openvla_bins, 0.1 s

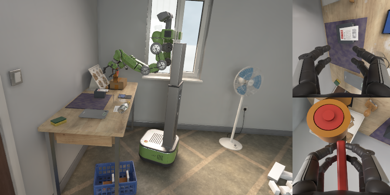R -372 -347 2028, -83 29 47, -10 75 -65, 15, tips 19 -16 147, 18 16 146, -18 16 146, -18 -15 146. L -406 -243 1805, -55 78 31, 83 54 11, 55, tips 18 36 147, 18 -35 146, -18 -35 147, -18 36 147. Base. Camera 657, 6 -94 -33

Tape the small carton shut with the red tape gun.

128 134 124 136 129 127 2 128 128 128 128 128 128 128 128 128 128 128 128 128 128 128 128 128 128 111 128 128 128 128 128 128 128 128 128 128 128 128 128 128 128
